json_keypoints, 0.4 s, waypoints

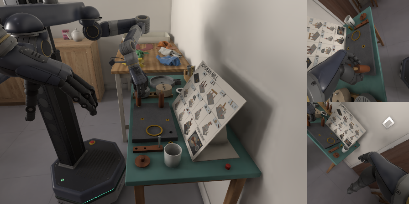R 440 -509 1094, 0 0 -100, 82 57 0, 96, tips 15 -12 123, 21 106 124, 4 106 125, -13 107 122, -28 104 102. L 400 45 846, -5 19 -98, -72 68 17, 32, tips 15 -24 124, 24 -70 125, 6 -71 125, -10 -40 65, -21 -39 59. Base. Camera 707 -766 1301, -23 83 -51, 97 26 -1
{"right": {"points": [439.9, -509.0, 1214.3, 392.3, -542.5, 1094.4, 487.3, -475.8, 1094.3], "thumb": [15.0, -12.0, 123.1], "index": [21.1, 105.6, 124.2], "middle": [4.0, 106.3, 125.3], "ring": [-12.5, 106.7, 121.6], "little": [-28.1, 104.4, 102.2]}, "left": {"points": [405.6, 22.5, 963.9, 381.2, 63.0, 850.5, 418.6, 27.6, 841.9], "thumb": [14.9, -23.5, 123.9], "index": [24.0, -70.4, 125.1], "middle": [6.2, -70.9, 125.0], "ring": [-9.6, -40.1, 65.5], "little": [-21.3, -39.3, 59.4]}, "base": [0.0, 0.0, 0.000]}

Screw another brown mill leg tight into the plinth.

{"right": {"points": [439.7, -510.7, 1213.7, 392.7, -543.4, 1093.3, 487.6, -476.8, 1094.0]}, "left": {"points": [426.7, 39.0, 963.6, 375.5, 41.9, 852.0, 425.9, 46.5, 841.0], "thumb": [14.7, -23.3, 123.9], "index": [24.0, -70.2, 125.1], "middle": [6.1, -70.5, 124.9], "ring": [-9.6, -40.2, 65.6], "little": [-20.6, -39.5, 59.6]}, "base": [0.0, 0.1, -0.001]}
